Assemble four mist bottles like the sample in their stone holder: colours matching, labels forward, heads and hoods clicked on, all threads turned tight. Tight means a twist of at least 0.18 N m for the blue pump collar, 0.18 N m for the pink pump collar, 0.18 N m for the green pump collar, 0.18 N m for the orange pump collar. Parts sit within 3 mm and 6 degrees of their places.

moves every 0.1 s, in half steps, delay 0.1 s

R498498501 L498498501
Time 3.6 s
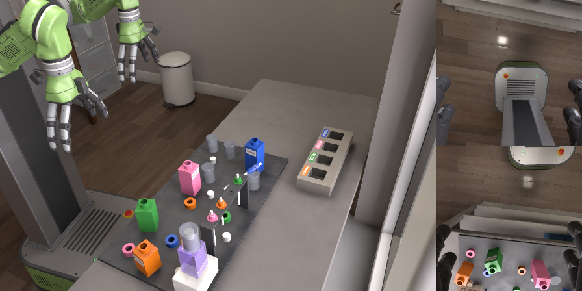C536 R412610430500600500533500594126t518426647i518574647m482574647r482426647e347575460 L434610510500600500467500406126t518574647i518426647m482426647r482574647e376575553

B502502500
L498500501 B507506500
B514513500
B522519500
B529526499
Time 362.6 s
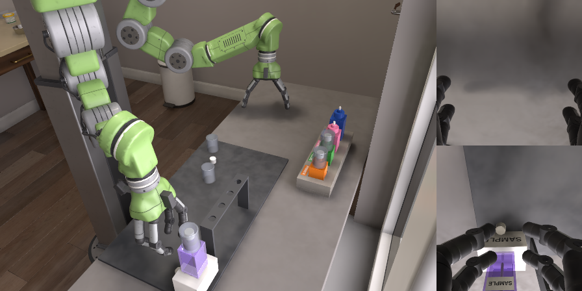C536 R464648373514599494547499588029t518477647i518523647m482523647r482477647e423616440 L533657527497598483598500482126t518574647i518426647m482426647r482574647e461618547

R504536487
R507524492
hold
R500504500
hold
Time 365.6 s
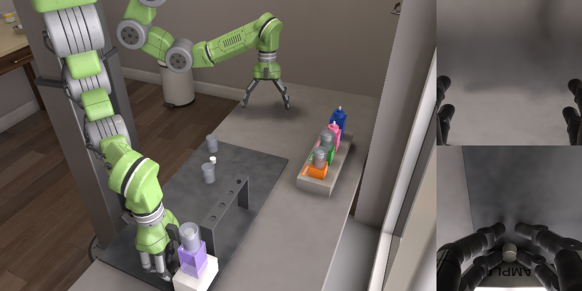C536 R465663369513599494543500590008t519489647i518513647m482515648r482485648e423624439 L533657527497599483598500482126t518574647i518426647m482426647r482574647e461618547

Rt500500499i500497500m500494499r500506499
Rm500493499r500507499
Rt500499501m500492499r500508499
Rm500491498r500509498
Rm500490497r500510497
Rm500489497r500511497
Rm500489496r500512496
Rm500488496r500513496
Rm500487495r500513495
Rm500486495r500514495
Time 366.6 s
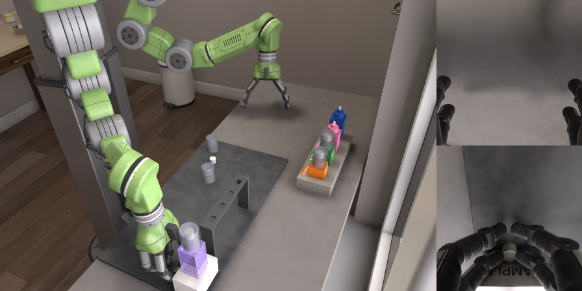C536 R465663369513599494543500590004t519490647i518510647m482514648r482486648e423624439 L533657527497599483598500482126t518574647i518426647m482426647r482574647e461618547

R497498504m500485494r500515494
R492496506r500516494
R482496509m500484493r500516493
R473496514m500483493r500517493
R464496518
R463498521m500482492r500518492
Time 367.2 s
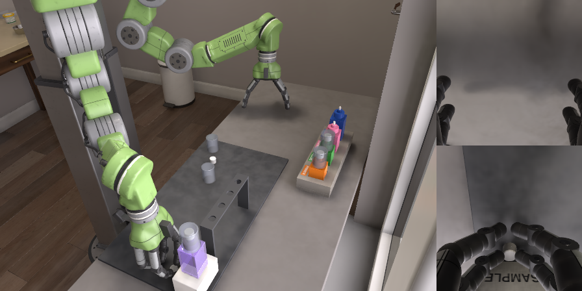C536 R461662371513599494543500590004t519490647i518510647m482514648r482486648e422624441 L533657527497599483598500482126t518574647i518426647m482426647r482574647e461618547

R469500518m500481492r500519492
R479502511r500519491
R491504505m500480491r500520491
R496504502
Rm500479490r500521490
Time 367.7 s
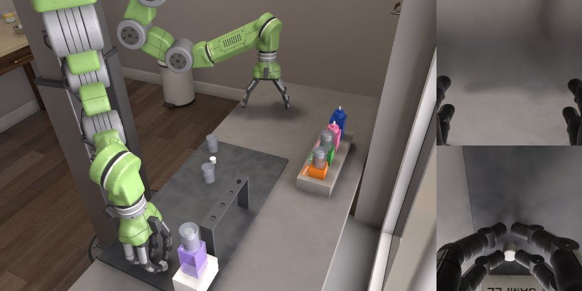C536 R455663374513599494543500590004t519490647i518510647m482514648r482487648e419624446 L533657527497599483598500482126t518574647i518426647m482426647r482574647e461618547

Rm500478490
Rr500522490
Rm500477489r500522489
Rt500496500i500505500m500482490r500518490
Rt500490500i500510500m500488491r500512491
R498504501500498500500t500489500i500511500m500491492r500509492
Rt500493500m500492493r500507493
Rm500493495r500506495
Rm500494496r500505496
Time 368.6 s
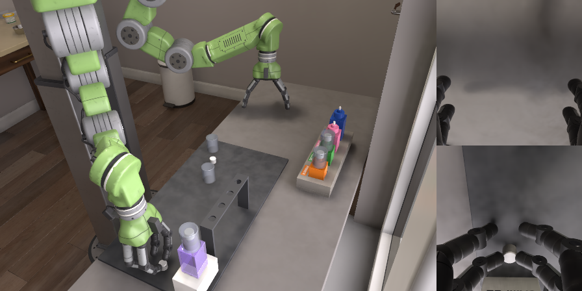C536 R455663374513599494542500591024t519479647i518520647m482514644r482486644e419624446 L533657527497599483598500482126t518574647i518426647m482426647r482574647e461618547

Rm500495498r500504498
Rm500497499r500503499
Rm500498500r500503500
Rt500497500i500503500m500501500r500499501
R499496503m500503501r500497502
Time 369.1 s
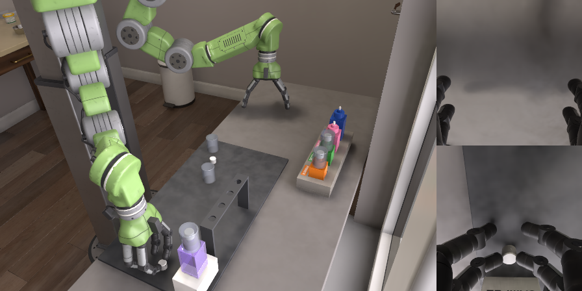C536 R455663374513599494542500591026t519479647i518521647m482515643r482484643e419624446 L533657527497599483598500482126t518574647i518426647m482426647r482574647e461618547

Ri500502500m500504501r500496502
R498494501m500506502r500495502
Rm500506502r500495502
R500496500r500496501
Rm500503501r500497501
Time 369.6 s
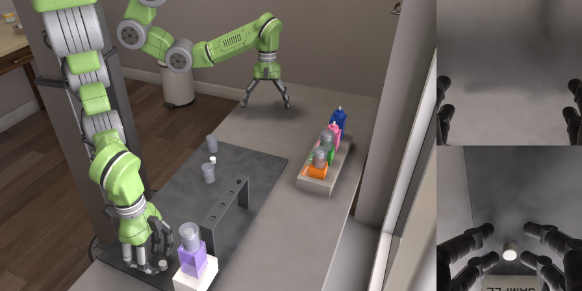C536 R455663374513599494542500591032t519476647i518524647m482521645r482479646e419624446 L533657527497599483598500482126t518574647i518426647m482426647r482574647e461618547

hold
R498498501
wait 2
R500488500496498493500
R502476499492496484500t500501500i500499500r500501500
R504470498490494476500m500499500
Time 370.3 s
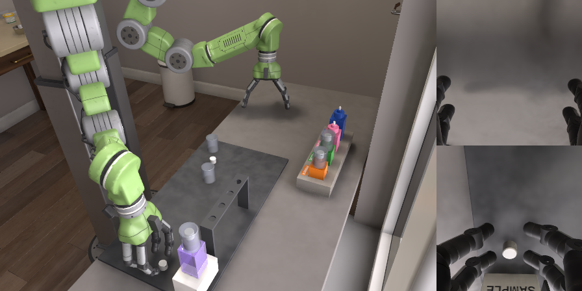C536 R456662374515599493541500591032t519476647i518524647m482524646r482476647e419624446 L533657527497599483598500482126t518574647i518426647m482426647r482574647e461618547

R507472496487492471500
R509472495486492469500
R509474495487492471500
R511482495492494475500
R511492495495496480500
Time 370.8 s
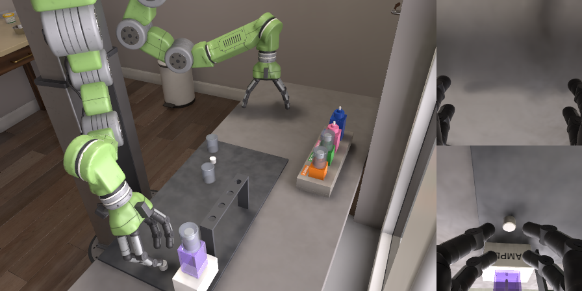C536 R459654373539591485535500594030t519477647i518523647m482523646r482477647e416627451 L533657527497599483598500482126t518574647i518426647m482426647r482574647e461618547

R507498496
R502498499498498496500
hold
hold
R503520501500504500500
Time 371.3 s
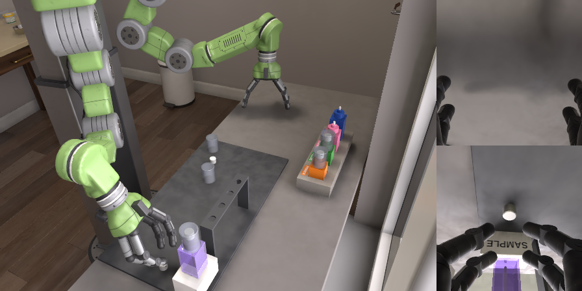C536 R461653372547587484533500594030t519477647i518523647m482523646r482477647e416628451 L533657527497599483598500482126t518574647i518426647m482426647r482574647e461618547

R506538499
R508542498499504498500
R507532496
R504518498e501514502
hold
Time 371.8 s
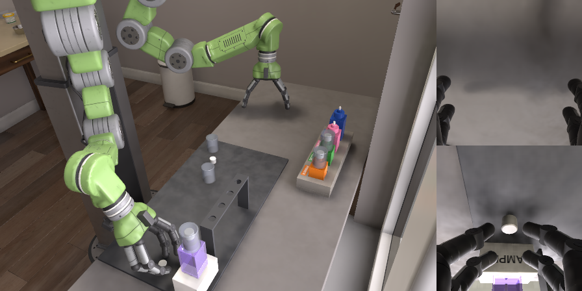C536 R462661371547587483536500593030t519477647i518523647m482523646r482477647e415631453 L533657527497599483598500482126t518574647i518426647m482426647r482574647e461618547

hold
Rt500503500i500497500m500498500r500503500
Rt500505500i500495500m500496500r500505500
Rt500505500i500495500m500496500r500505500
Rt500505500i500495500m500496500r500505500
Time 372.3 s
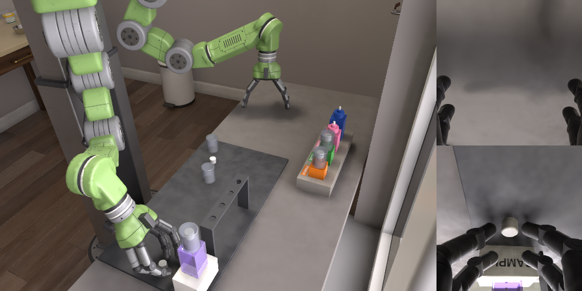C536 R463662371547586482536500593025t519480647i518521647m482521646r482480647e415632453 L533657527497599483598500482126t518574647i518426647m482426647r482574647e462618547

Rt500505500i500495500m500496500r500505500
Rt500505500i500495500m500496500r500505500
Rt500501500i500499500m500496501r500505500
Rm500496500r500505499
Rm500495500r500503500
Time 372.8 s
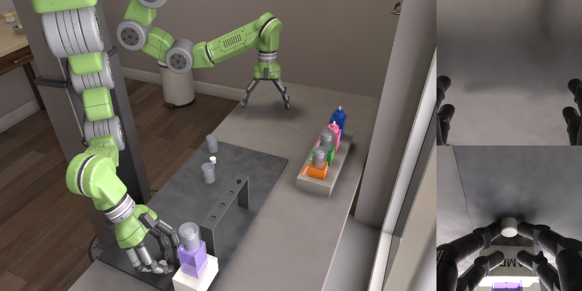C536 R463662371547586482536500593015t519485647i518516647m482516647r482487647e415632453 L533657527497599483598500482126t518574647i518426647m482426647r482574647e462618547

Rt500506498i500492497m500494498r500506498
Rt500515494i500479491m500483492r500517492
Rt500522489i500469484m500475485r500526484
Rt500523488i500467482m500476485r500524484
Rt500523488r500523486
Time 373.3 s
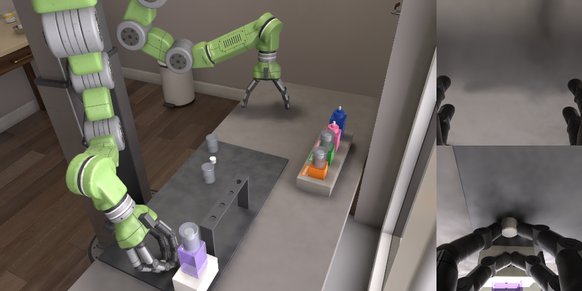C536 R463662371547586482536500593012t519486646i518515646m482507644r482496643e415632453 L533657527497599483598500482126t518574647i518426647m482426647r482574647e462618547

Ri500467482m500477487
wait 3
R497470504
R497440508
R513414520
R536402536
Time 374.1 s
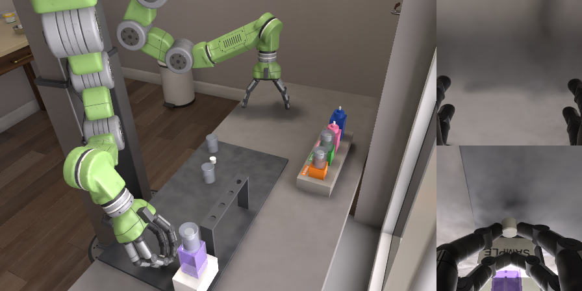C536 R462656372547586482536500593012t519487646i518515646m482506643r482496643e416631452 L533657527497599483598500482126t518574647i518426647m482426647r482574647e462618547

R563406553
R581422567
R593440576
R599452580500498500500
R603462582
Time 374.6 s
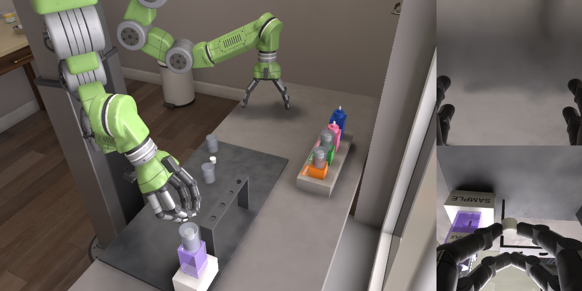C536 R479635385546587482536501593012t519487646i518515646m482506643r482496643e418626451 L533657527497599483598500482126t518574647i518426647m482426647r482574647e462618547

R603468582
R603474584
R603478584
R605480583501498497500
R605482583
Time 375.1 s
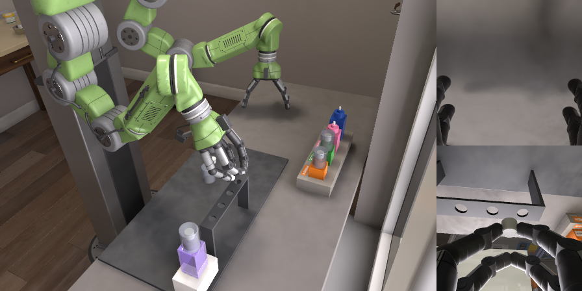C536 R505628407546587482536501593012t519487646i518515646m482506643r482496643e427624449 L533657527497599483598500482126t518574647i518426647m482426647r482574647e462618547

R605486583
R605488583
R607490582501498497500e577478515
R607492582e577474519
R605494583
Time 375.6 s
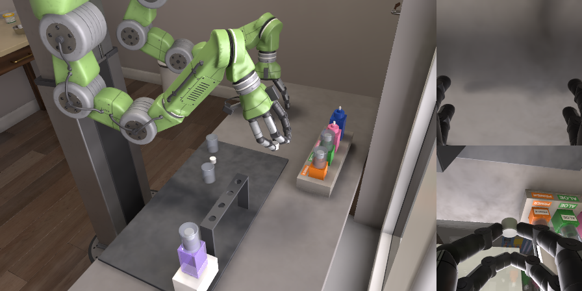C536 R533624428546587482535501594012t519487646i518515646m482506643r482496643e446619451 L533657527497599483598500482126t518574647i518426647m482426647r482574647e461618547

R605496583501498497500
R607498582
R606502581
R599508575
R589514569501498497500
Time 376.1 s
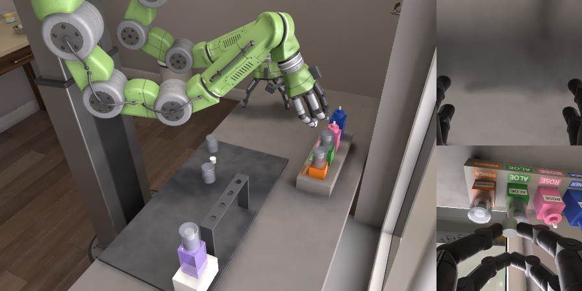C536 R561624450546587482535501594012t519487646i518515646m482506643r482496643e467611458 L533657527497599483598500482126t518574647i518426647m482426647r482574647e461618547

R567524551
R541530533
R517522512
R504508503
hold
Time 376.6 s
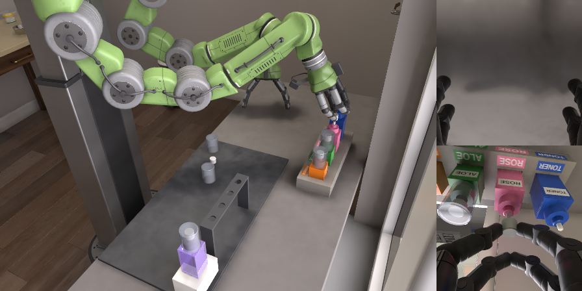C536 R576630462546587483534500594012t519487646i518515646m482506643r482496643e476606464 L533657527497599483598500482126t518574647i518426647m482426647r482574647e461618547

hold
hold
hold
hold
R497498495
hold
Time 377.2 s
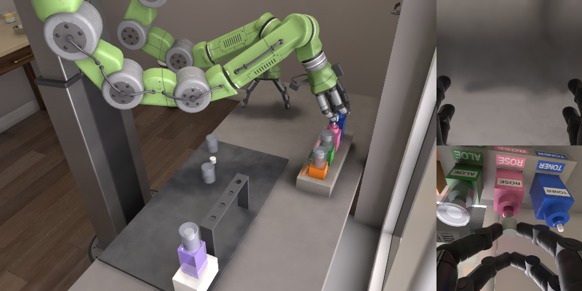C536 R576630462547587483534500594012t519487646i518515646m482506643r482496643e476607464 L533657527497599483598500482126t518574647i518426647m482426647r482574647e461618547

hold
hold
R497502499
R498506501502500499500
R498508501
R497506499
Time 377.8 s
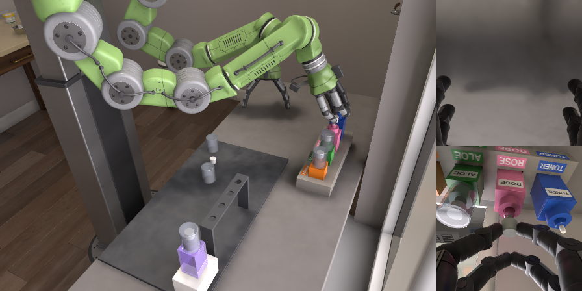C536 R576631462547587484534499594012t519487646i518515646m482506643r482496643e476607464 L533657527497599483598500482126t518574647i518426647m482426647r482574647e461618547

R497508499
R497510499
R497512499
R497516499
R497522499
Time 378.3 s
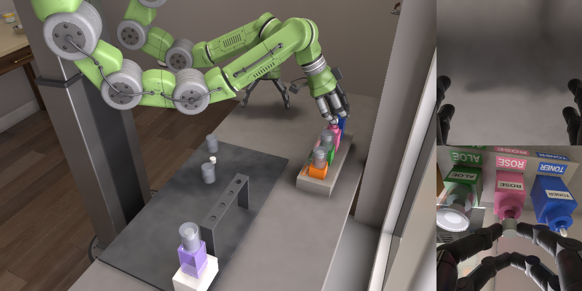C536 R576632462548586484534499594011t518487646i518515646m482506643r482496643e475608464 L533657527497599483598500482126t518574647i518426647m482426647r482574647e461618547

R497526499
R497524499
hold
hold
R497506499
R497496499t500517493i500474488m500482491r500518490
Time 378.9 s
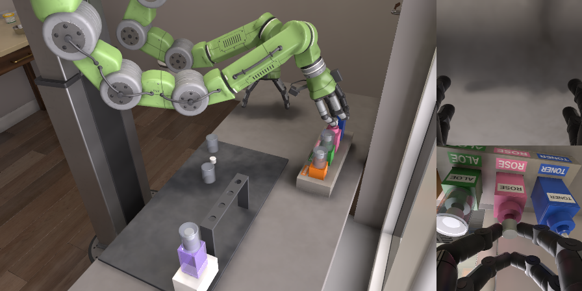C536 R576634462548586484534499594011t518487646i518515646m482506643r482496643e475609463 L532657527497599483598500482126t518574647i518426647m482426647r482574647e461618547

R499496498500498500500t500506498i500491497m500494497r500506497
Rt500499500i500501500m500501500r500499500
Rr500499500
Rt500499500i500501500m500501500r500499500
R497498499t500498500i500501500m500502500r500498500
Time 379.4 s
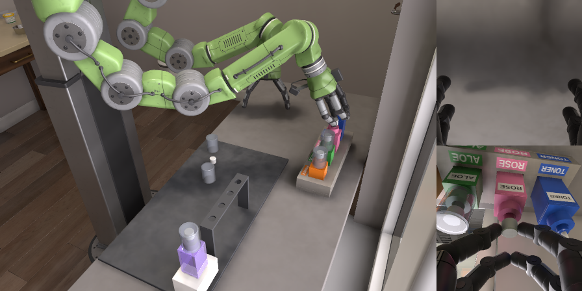C536 R576633462548587484533499594016t518485646i518517647m482508644r482494644e475609463 L533657527497599483598500482126t518574647i518426647m482426647r482574647e461618547

Rt500494499i500505499m500507500r500493500
Rt500493500i500506500m500509502r500488502
Rt500496500i500504500m500509502r500488502
Ri500501500m500507502r500491502
hold
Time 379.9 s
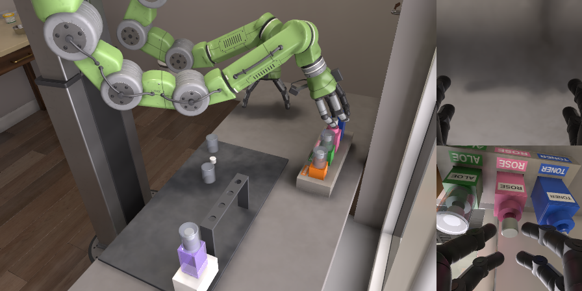C536 R576633462548587484533499594028t518478646i518522647m482517645r482484645e475609463 L533657527497599483598500482126t518574647i518426647m482426647r482574647e461618547

Rm500503501r500497501
R498498501
hold
hold
hold
R492474497
